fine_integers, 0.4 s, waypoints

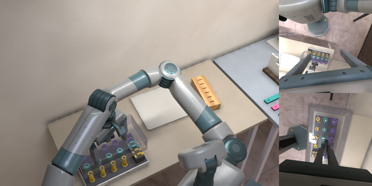R 572 -13 220, 0 -1 -100, 93 -38 0, 16. L 369 134 488, 0 0 -100, 0 100 0, 128. Base. Camera -198 573 1550, 46 -49 -74, -76 -65 -4
57221,-1301,22044,26003,17525,-26,1557,36927,13406,48817,-23,31409,-36,12800,0,0,0

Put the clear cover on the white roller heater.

56218,-565,21052,26020,17566,-52,0,36921,13381,48818,-22,31404,-16,12800,-10,0,-1
